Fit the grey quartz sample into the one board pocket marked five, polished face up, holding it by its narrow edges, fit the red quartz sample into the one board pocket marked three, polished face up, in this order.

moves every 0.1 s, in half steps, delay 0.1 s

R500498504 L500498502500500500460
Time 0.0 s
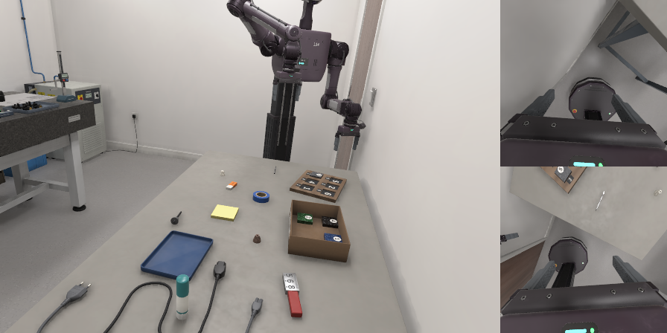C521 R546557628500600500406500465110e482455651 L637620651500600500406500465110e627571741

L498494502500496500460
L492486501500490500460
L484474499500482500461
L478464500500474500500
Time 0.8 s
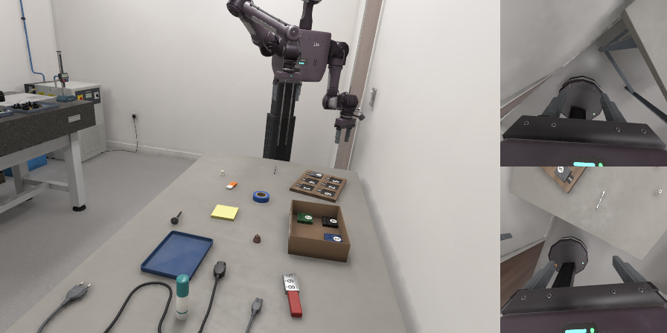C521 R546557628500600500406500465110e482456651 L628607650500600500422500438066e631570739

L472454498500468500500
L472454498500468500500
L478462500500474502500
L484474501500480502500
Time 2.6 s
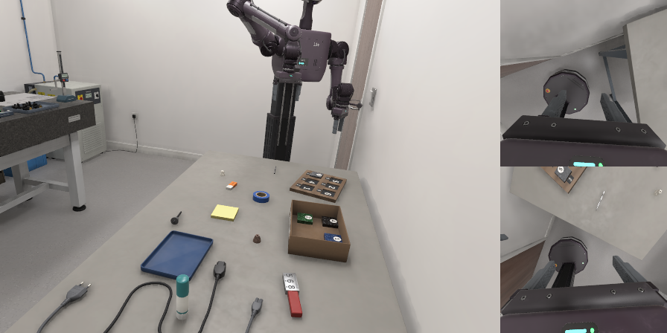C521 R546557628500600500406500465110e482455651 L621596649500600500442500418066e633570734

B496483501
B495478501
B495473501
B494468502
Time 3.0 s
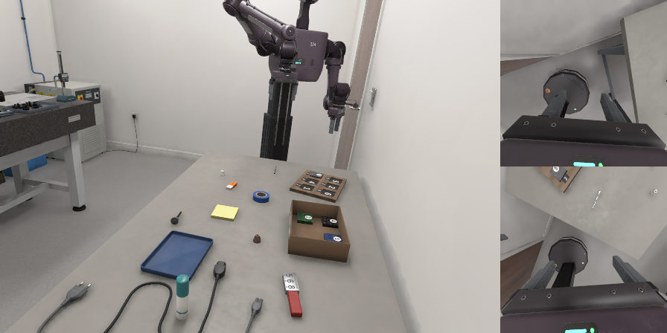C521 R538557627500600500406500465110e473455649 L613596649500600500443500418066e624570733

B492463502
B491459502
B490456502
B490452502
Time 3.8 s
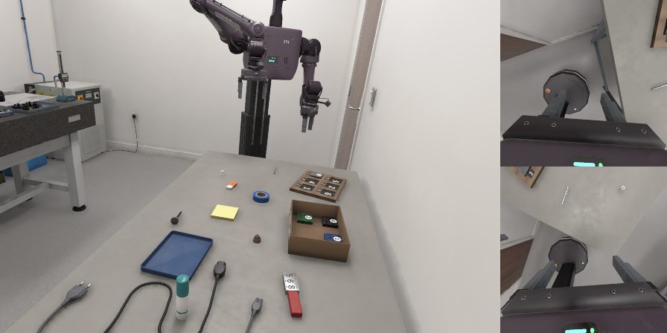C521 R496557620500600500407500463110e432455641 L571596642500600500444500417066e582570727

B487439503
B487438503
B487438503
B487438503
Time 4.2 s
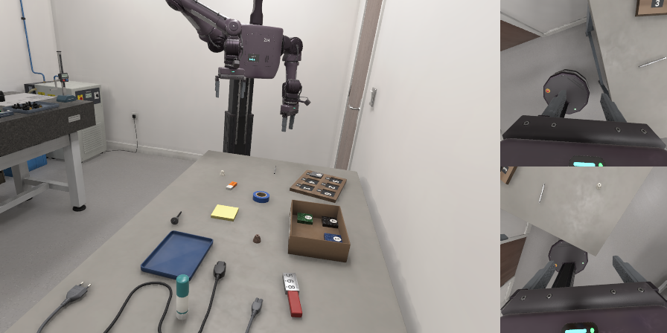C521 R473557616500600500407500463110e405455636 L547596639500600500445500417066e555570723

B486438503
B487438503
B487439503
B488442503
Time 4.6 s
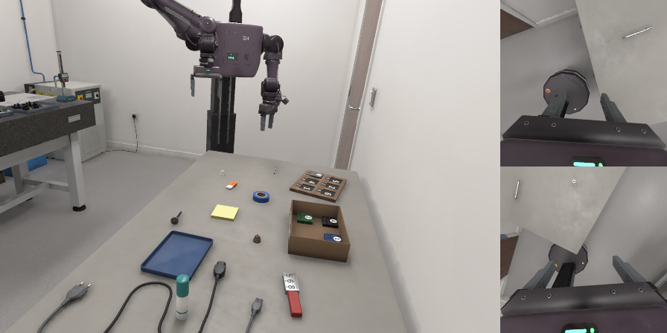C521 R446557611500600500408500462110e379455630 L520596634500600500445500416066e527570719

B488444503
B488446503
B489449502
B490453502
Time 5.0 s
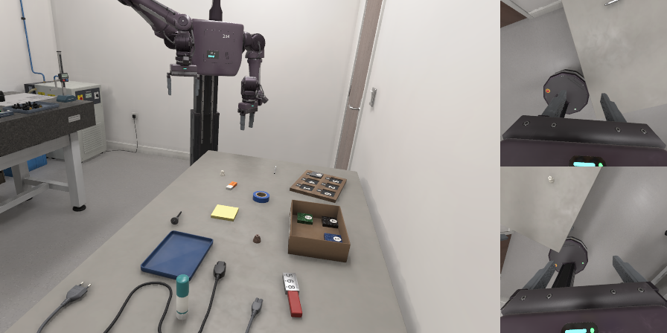C521 R423557606500600500408500461110e356455625 L497596630500600500446501416066e503570715

B491457502
B492461502
B493465502
B494470502
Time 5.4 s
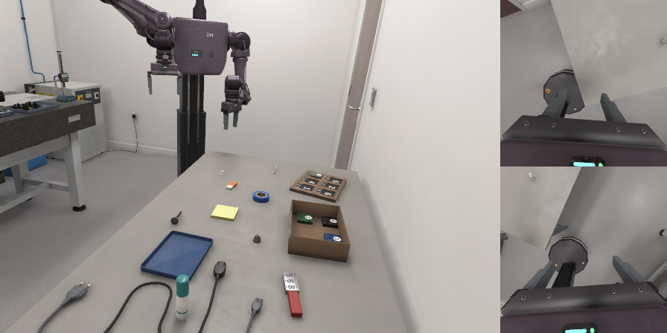C521 R404557602500600500408500460110e338455621 L478596627500600500447500415066e485570712

B494475501
B495480501
B497486501
B498491500
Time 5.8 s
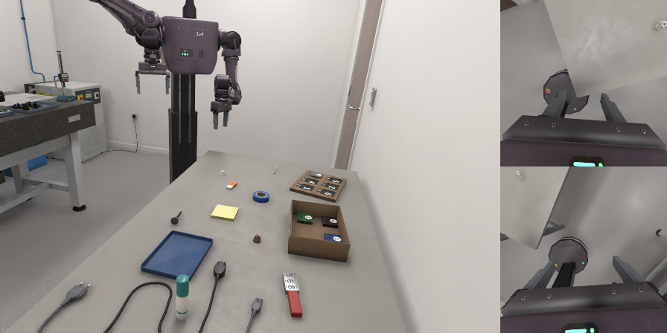C521 R394557600500600500408500460110e330455619 L468596625500600500447501415066e476570710

B499496500
B503495501
B509488501
B515479501
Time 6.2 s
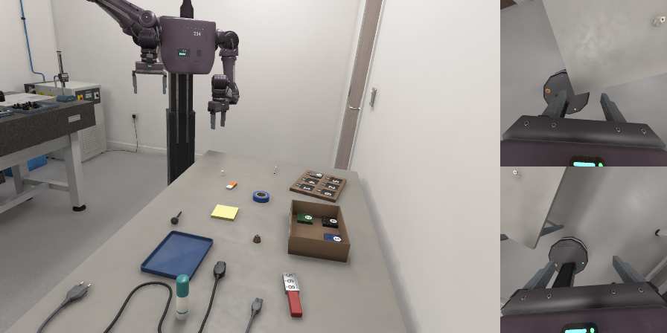C521 R393557599500600500408500460110e327455616 L467596624500600500447500415066e474570707

B521470502
B526461503
B530455503
B533451503
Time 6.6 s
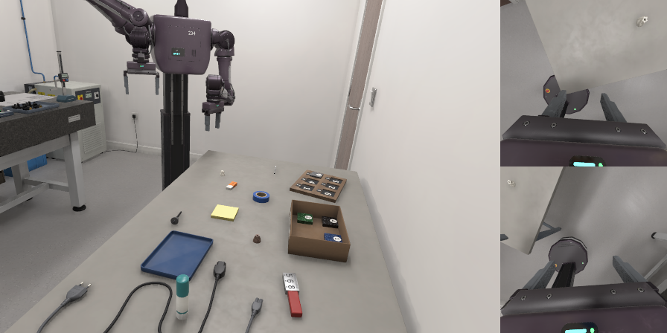C521 R383557580500600500409500459110e318456599 L456596606500600500448500415066e463570691

B536448504
B537447504
B537447504
B536448504
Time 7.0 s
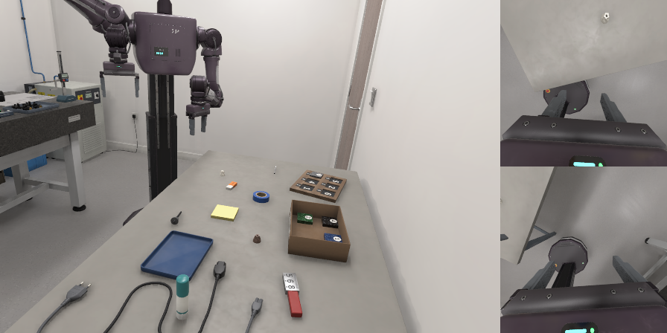C521 R371557559500600500409500458110e304455574 L444596586500600500449500414066e449570668

B534451504
B530456503
B525463502
B520470502
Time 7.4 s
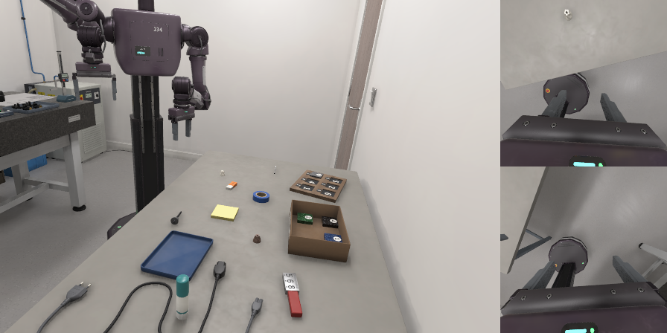C521 R359557537500600501410500457110e293455553 L432596564500600501450501414066e437570649

B514479502
B508488501
R502498506 B503496500
B504499500
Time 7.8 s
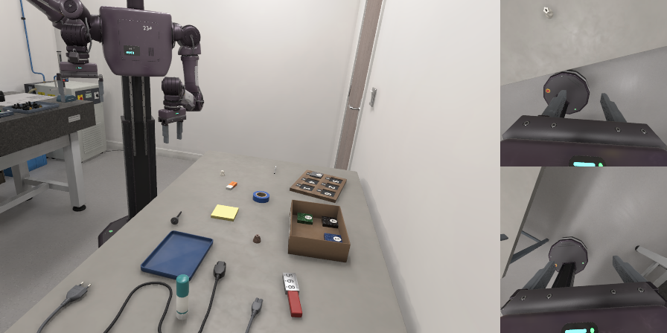C521 R354557529500600500410500457110e289455546 L427596556500600501450501413066e433570643

B509499501
B516498501
B521496501
B527495502
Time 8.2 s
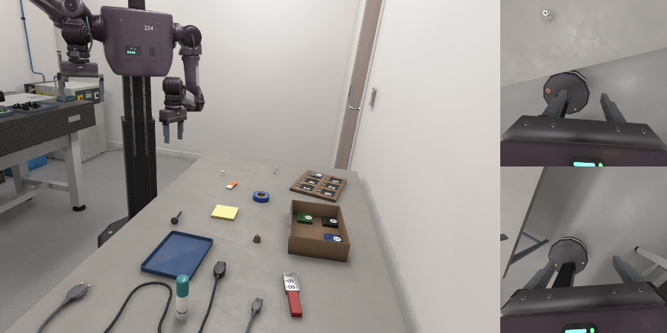C521 R357557523500600500410500457110e291456540 L430596551500600500450500413066e435570636

B532494503
B536494502
B539494502
B543493503
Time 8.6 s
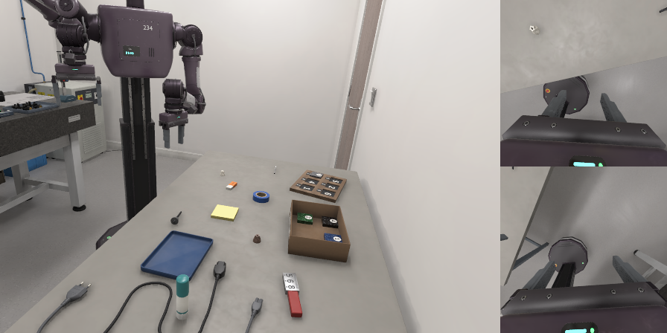C521 R361557510500600500410500456110e296456524 L434596538500600500451500413066e439570622

B546492503
B549492503
B551492503
B553491504
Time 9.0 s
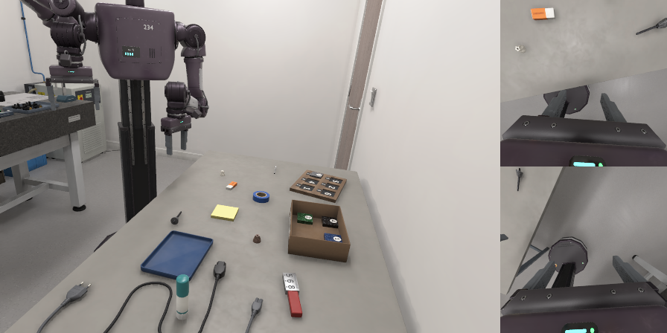C521 R369557487500600500411500455110e304456503 L441596516500600500452500412066e445570601

B553491504
B553491504
B553491503
B552491503
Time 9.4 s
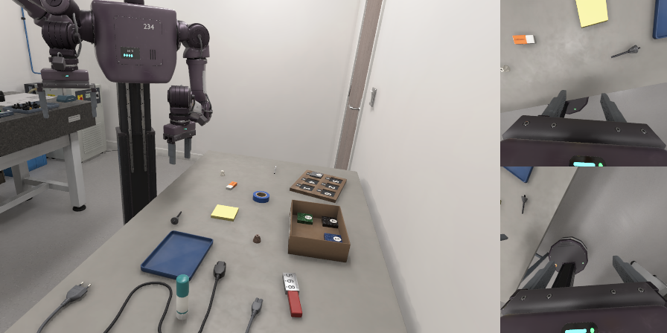C521 R376557467500600500411500454110e311456479 L449596497500600500453500412066e452570579

B551491503
B549492503
B546492503
B542493503
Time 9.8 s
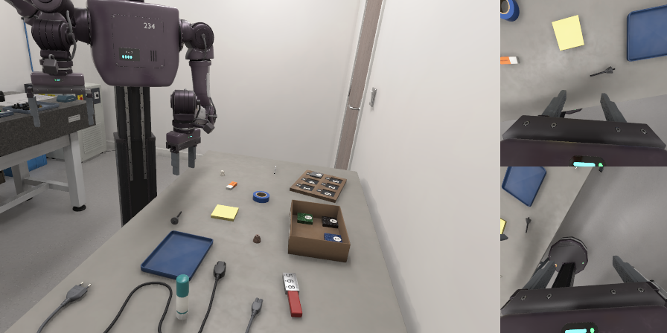C521 R384557445500600500411500454110e319456457 L456596476500600501453501412066e459570559

B539493503
B535494502
B530495502
B525496502
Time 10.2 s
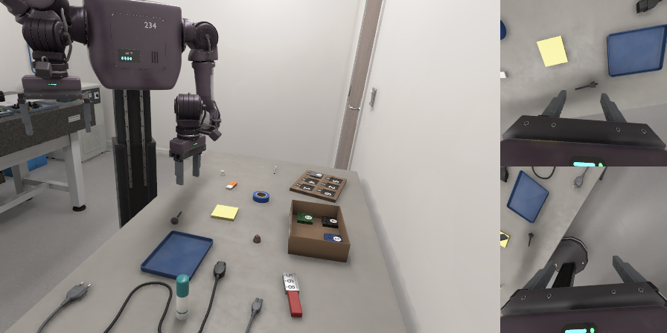C521 R390557429500600500412500453110e325456442 L462596460500600500454501411066e464570545

B520497501
B515498501
B509498501
hold
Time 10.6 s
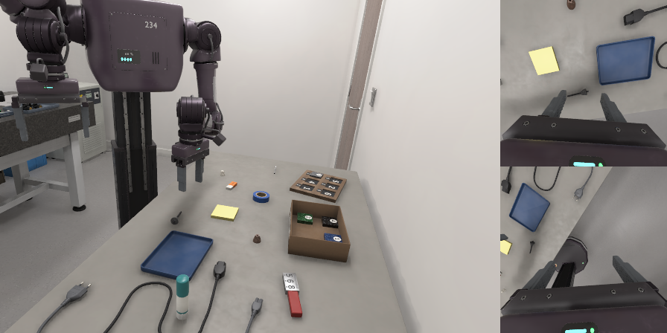C521 R394557421500600500412500452110e327455435 L465596453500600500454500411066e466570538

hold
hold
hold
hold
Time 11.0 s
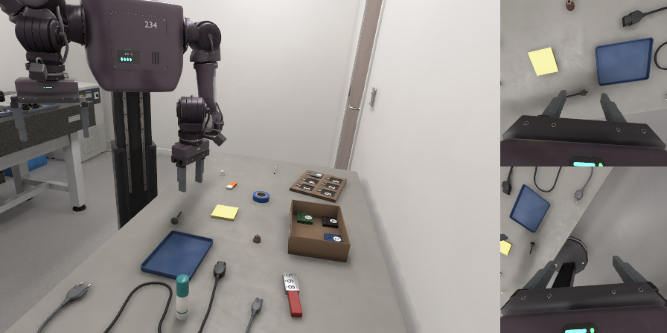C521 R393557422500600500412500452110e327456435 L465596453500600500454500411066e466570538

hold
hold
hold
hold
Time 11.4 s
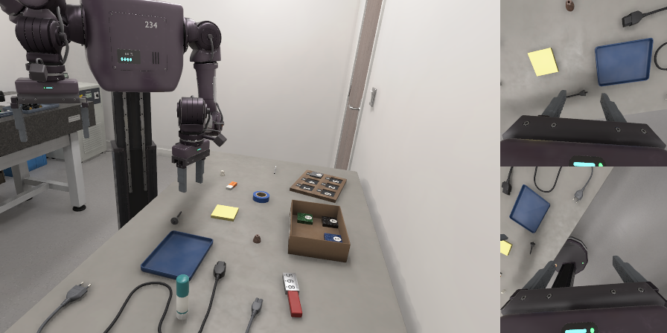C521 R394557421500600500412500452110e327456435 L465596452500600500454500411066e466570538

hold
hold
R502508502e504510498 L502508502e500510496
R500524502e504524498 L500524502e500524496
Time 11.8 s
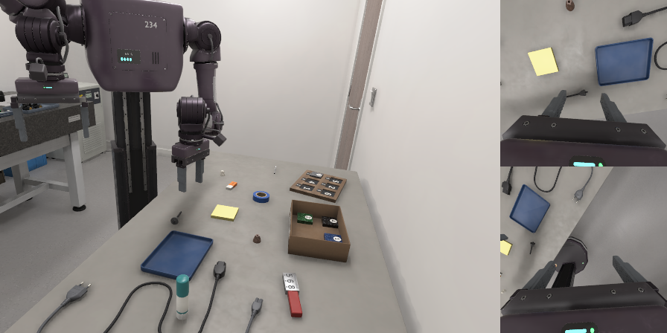C521 R394557421500600500412500452110e327456435 L465596453500600500454500411066e466571538

R500538504e504536498 L500538502e498536498
R500548504e506542496 L500548502e498540500
R500548504e506544494 L500550502e498542500
R500542502e504542498 L500544504e498540498
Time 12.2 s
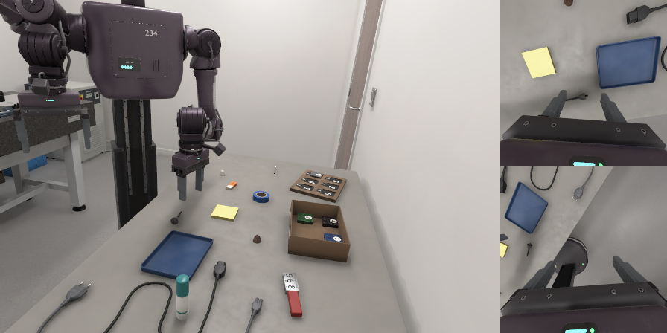C521 R394567421500600500412500452110e328465434 L465606453500600500454500411066e466579539

R500538502e504540498 L502538504e500540498
R500536504e502538500 L500536502e500540496
R500530504e500538502 L500532502e500540494
R500518502e500530504 L500518502e501534492
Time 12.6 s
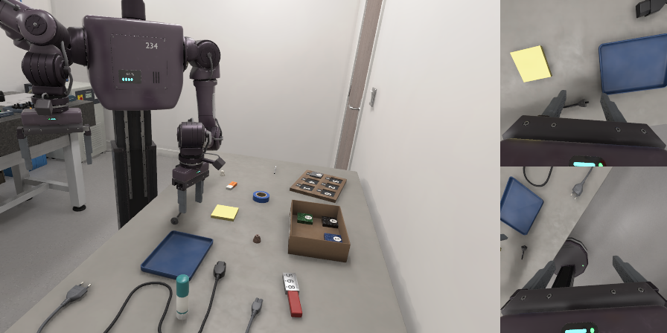C521 R394576421500600500412500452110e328474434 L465615453500600500454500411066e466588538

hold
hold
hold
hold
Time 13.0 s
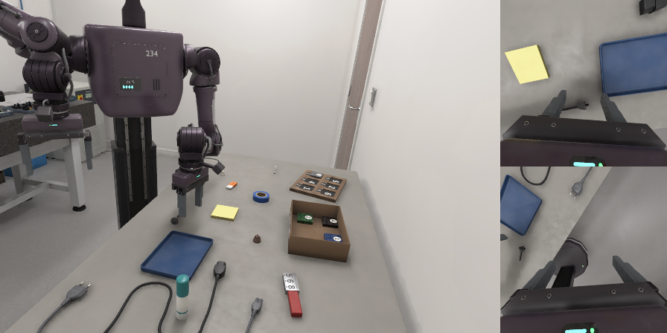C521 R393577421500600500412500452110e327475435 L465616453500600500454500411066e466590538

hold
L513500515500496500500
L526500528500490500500
L546500549500482500500
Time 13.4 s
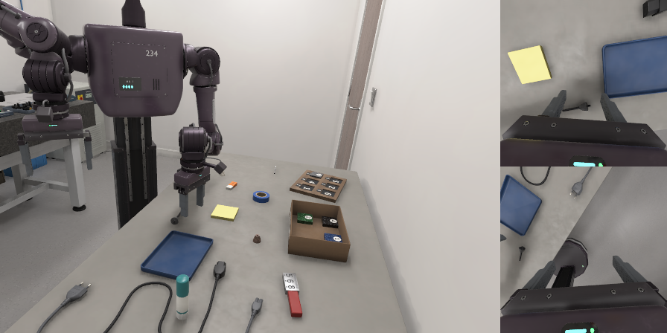C521 R393577421500600500412500452110e327475435 L468616455500600500458500409066e467590541

L561500566500476500500
L570500573500474500500
L574498575500472500500
L574498575500472500500
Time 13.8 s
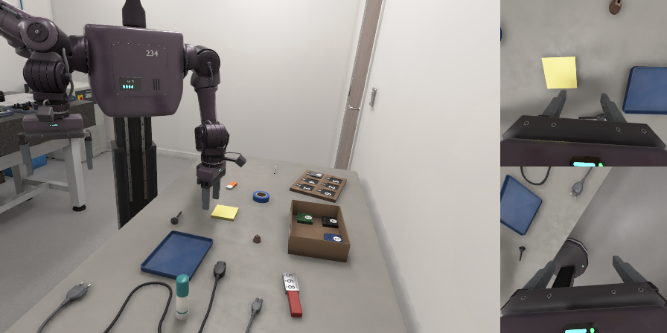C521 R394577421500600500412500452110e327476435 L482616470500600500476500403066e467589554

L574500575500472500500
L574500575500470498500
L572500575502470498500
L574500575502472500500
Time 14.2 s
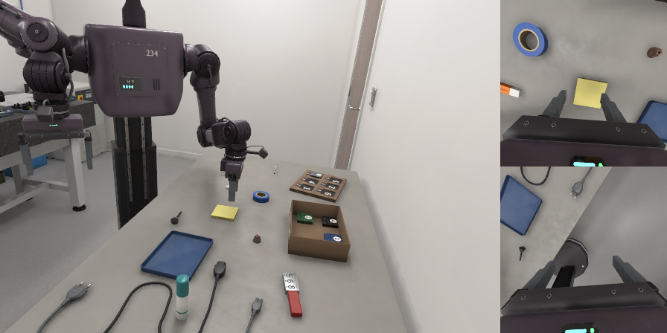C521 R394577421500600500412500452110e327476435 L499616486500600500498500400066e463588564

L574500575500472500500
L572500573500472500500
L572500575502472500500
L574500575502472500500
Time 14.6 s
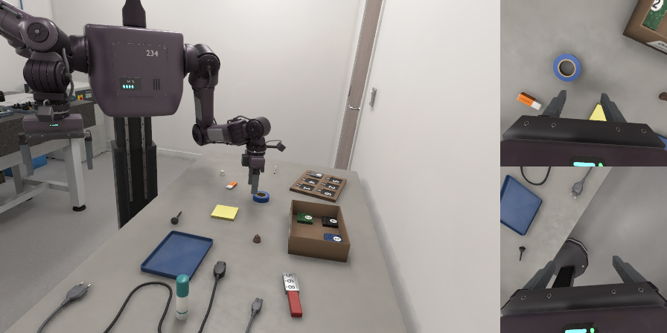C521 R394577421500600500412500452110e327475435 L515616502500600500519500402066e459587565

L574500575500470498500
L574500575500470498500
L574500575500472500500
L574500573500472500500
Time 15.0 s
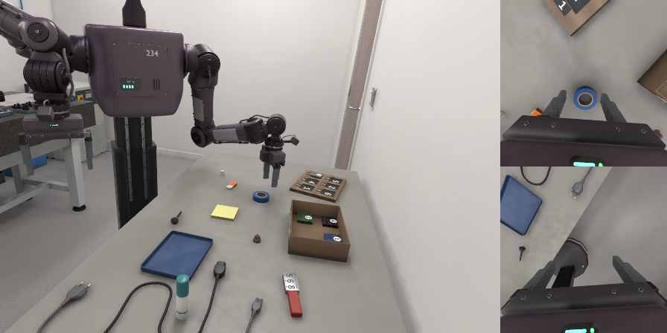C521 R394577421500600500412500452110e327476435 L531616519500600500540500408066e460588562

L574500573502472500500
L574500573502472500500
L574500575500470498500e538502475
L572500575500470498500e542498477
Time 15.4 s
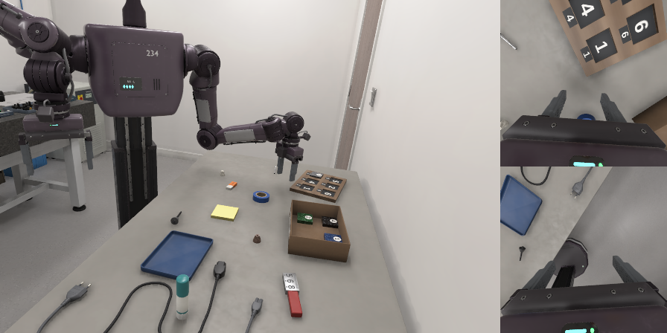C521 R394577421500600500412500452110e327476435 L548616535500600500559500419066e467589558

L570500573500472500500
L572498573500472500500
L574498575502472498500
L574498575502472498500
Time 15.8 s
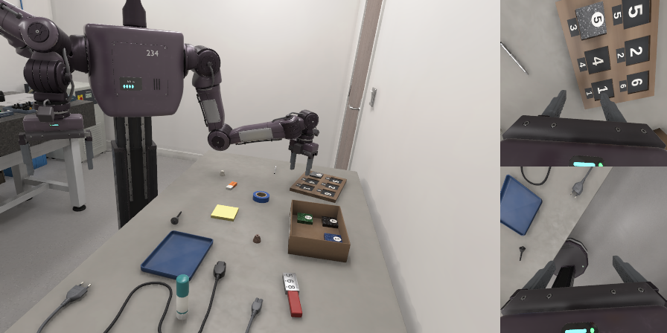C521 R394577421500600500412500452110e327475435 L564616551500600500575500434066e480586556

L570498573500472500500
L569498571500472500500
L565498565502474498500
L546498547502482498500
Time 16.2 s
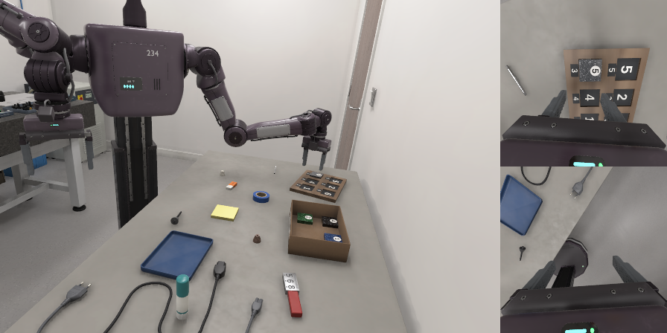C521 R394577421500600500412500452110e327475435 L579616566499600500587500451066e494580556

L524498528500490498500
L511496515500494498500
L505496508
L502498504
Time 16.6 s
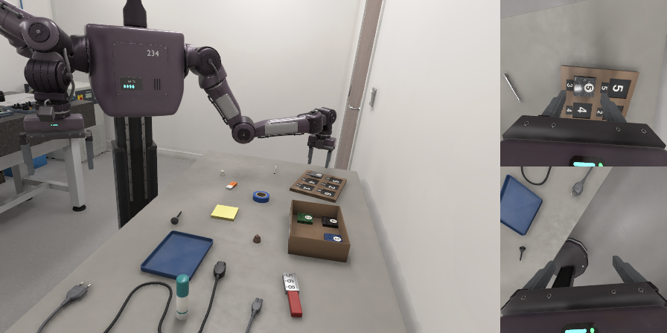C521 R394577421500600500412500452110e327475435 L583616570500600499590500456066e498578556

hold
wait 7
L496498500
hold
hold
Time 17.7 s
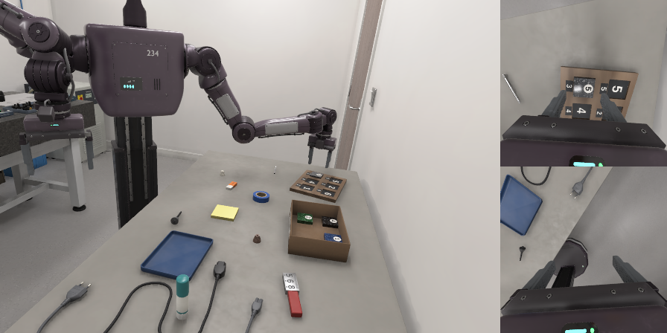C521 R394577421500600500412500452110e327475435 L583616571500600500590500456066e498578556

hold
L496508500500498500500
L496522498
L498532498
L498538498
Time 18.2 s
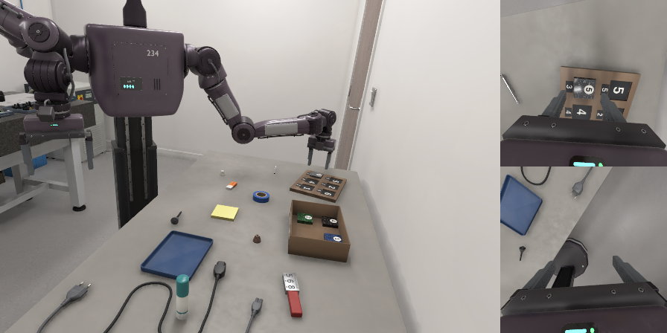C521 R394577421500600500412500452110e327475435 L583619570500600500590500457066e498578555

L496532498
L496520500
L498514502
L498512502
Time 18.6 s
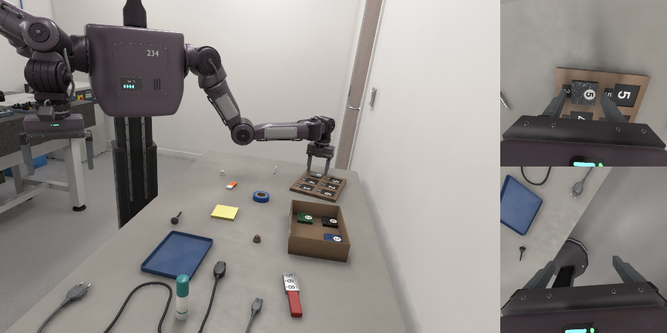C521 R394577421500600500412500452110e327475435 L583626570500600500590500457066e497579553

L498506500
hold
hold
L496498500502500500460
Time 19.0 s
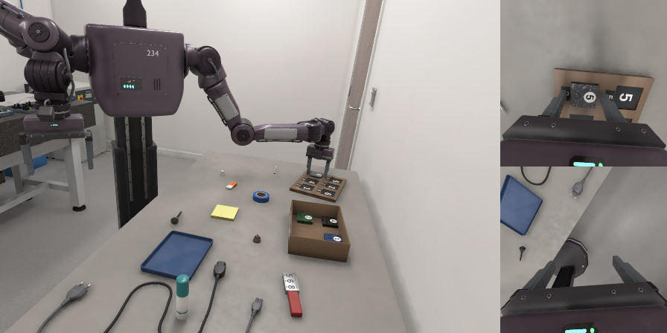C521 R394577421500600500412500452110e327475435 L583627570500600500590500457066e497579552

L496498500502500500460
L498498502500498500460
L498498502
L498498500500500500460
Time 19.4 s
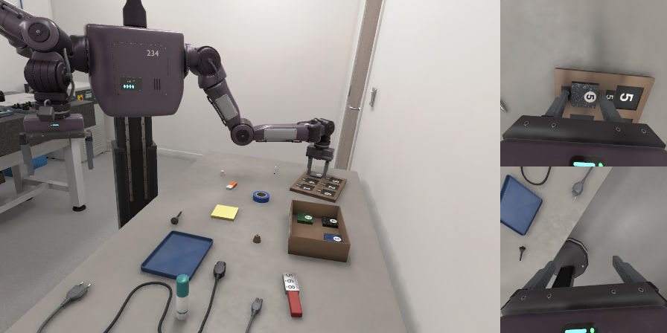C521 R394577421500600500412500452110e327475435 L583627570500600500590500457050e497579553

L498498500500500500490
L498498500500500500490
L498492500500500498490
L498484502
L496476502
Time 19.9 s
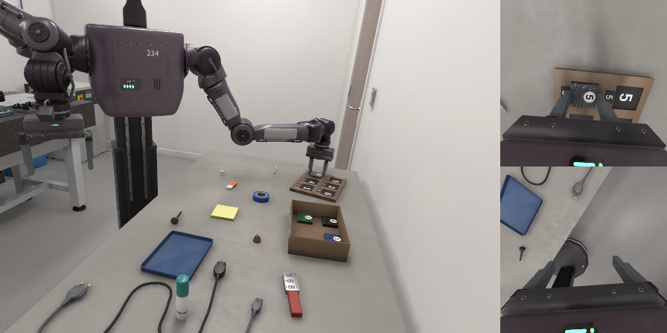C521 R394577421500600500412500452110e327475435 L583627570500600501590500457049e497579553

L502470498
L527470488
L555474480
L572484473500502500500
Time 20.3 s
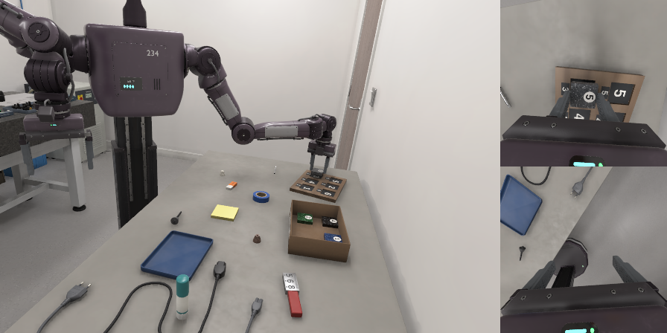C521 R394577422500600500412500452110e327475435 L587621568500600500590500457049e503575553

L576494470
L558502476
L533508486
L514512493
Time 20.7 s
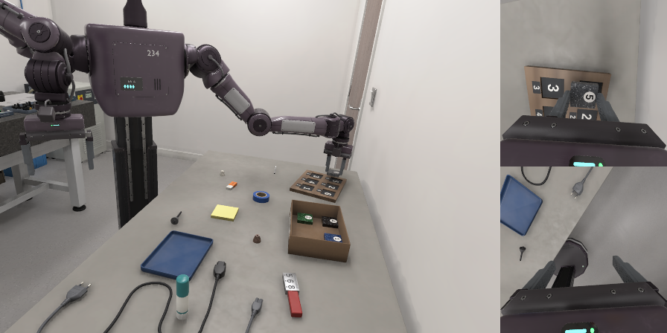C521 R394577421500600500412500452110e327476435 L602621563499600501590501457049e515565548

L502510498
L498508500
L498504500
hold
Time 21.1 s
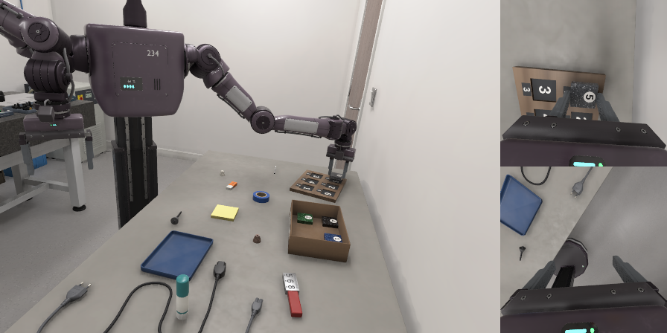C521 R394577421500600500412500452110e327475435 L603624562500600500590500457049e515564548

hold
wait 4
L498498500
hold
hold
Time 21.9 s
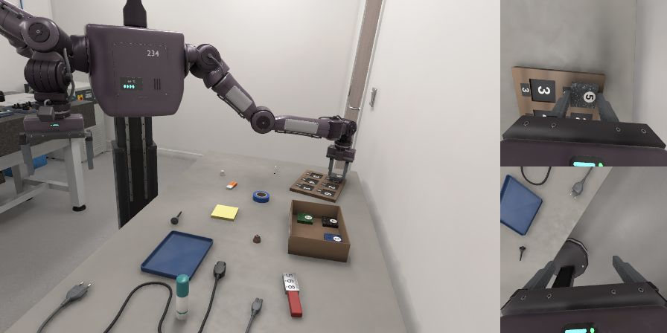C521 R394577421500600500412500452110e327475435 L603624562500600501590500457049e515564548

hold
L496500500504500502500
L494502498506500504500
L494504498508500503500
L494504498508500503500
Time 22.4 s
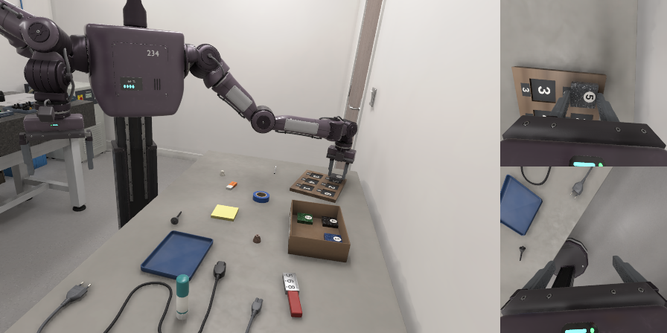C521 R394577421500600500412500452110e327475435 L603625562498600504590503457049e516564548

L494504498506500502500
L496502498
L498500496
L499498492
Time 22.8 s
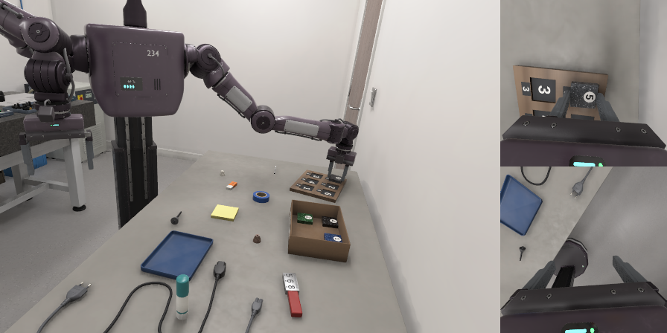C521 R394577421500600500412500452110e327475435 L603626561497600508590506457049e516563547

L500498494498500498500
L498500498494500498500
L496502502492500499500
L496502502492500497500
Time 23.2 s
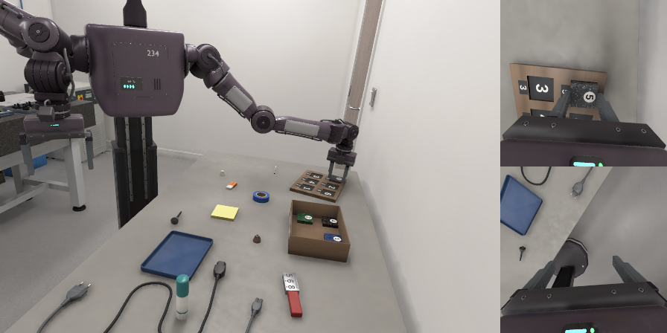C521 R394577421500600500412500452110e327475435 L603627560498600505590504457049e516564547

L496502502494500496500
L498502502496500498500
hold
hold
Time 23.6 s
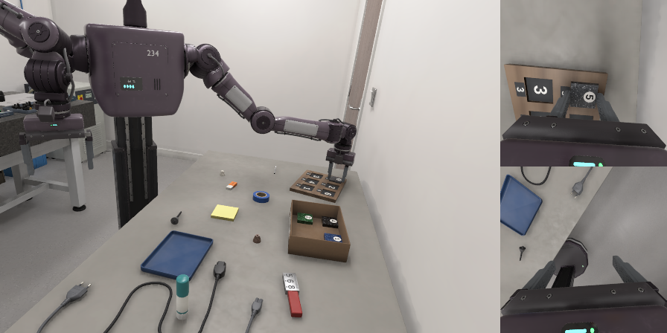C521 R394577421500600500412500452110e327475435 L603627561500600500590500457049e516564547

hold
L496500500498500500517
hold
hold
